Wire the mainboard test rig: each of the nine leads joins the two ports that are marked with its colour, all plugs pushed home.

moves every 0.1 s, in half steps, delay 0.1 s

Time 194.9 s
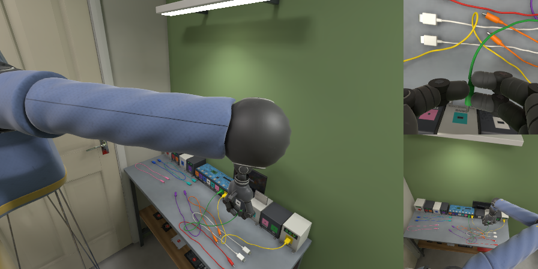C525 R546681413500600500429500570001t500487659i515510660m485511661e521538323

R579506436t500517488m500485491e496504483
R572516449500502498500
R564526464t500518487i500486491m500484490
R548536481
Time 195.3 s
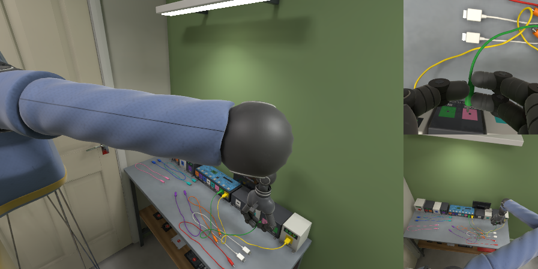C525 R564683400500600501429500571001t500487659i515510660m485511660e519539318

R532544497
R521548510t500519487i500485491m500483490
R515548514
R512538515t500520486i500484490m500482489
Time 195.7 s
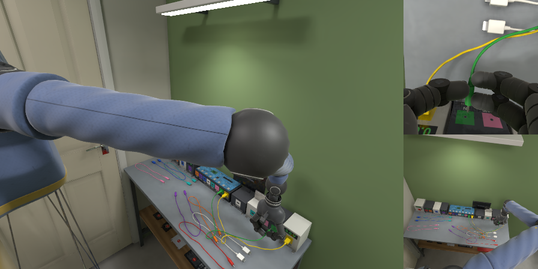C525 R573693398500600501429500571001t500487659i515510660m485511660e521543324

R513520513e508518539
R511506513t500521485i500483489m500482489e505508531
hold
R498496502500500500500
